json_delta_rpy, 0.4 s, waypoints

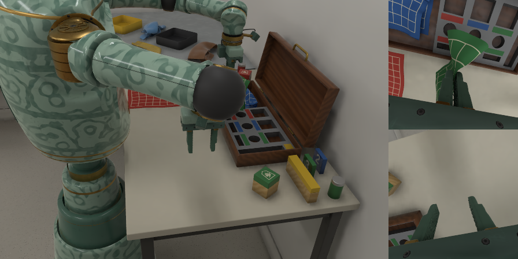R 329 -198 943, 0 0 -100, -100 9 0, 52. L 504 88 1004, 0 0 -100, -7 -100 0, 4. Base. Camera 103 -958 1537, 21 80 -56, 97 -25 1

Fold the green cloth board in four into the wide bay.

{"right": {"position": {"x": -0.2, "y": 0.1, "z": 0.0}}, "left": {"position": {"x": 59.7, "y": -9.3, "z": -13.8}, "rotation": {"roll": 0.0, "pitch": -0.6, "yaw": 0.2}, "grip": 0.05}, "base": {"forward": 0.0, "left": 0.1, "turn_left": 0.0}}
